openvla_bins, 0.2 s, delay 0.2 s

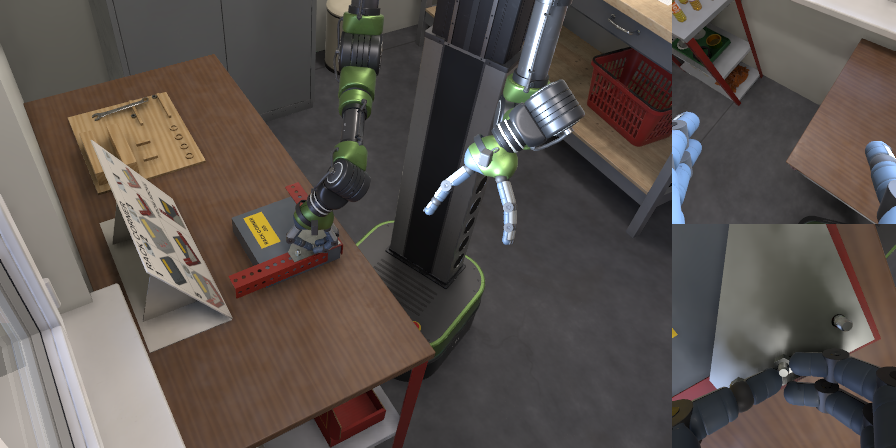R -55 59 1511, -4 67 74, 100 -3 8, 2, tips 0 -10 130, 12 12 131, -12 7 130. L 235 -5 1119, -30 94 17, -85 -34 40, 126, tips 0 75 145, 12 -74 147, -12 -74 147. Base. Camera 1229, 4 -67 -74

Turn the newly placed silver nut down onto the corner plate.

126 127 129 124 187 193 0 128 128 128 128 128 128 128 128 128 128 128 128 128 128 128 255 128 128 128 128 128 128 128 128 128 128 128 128
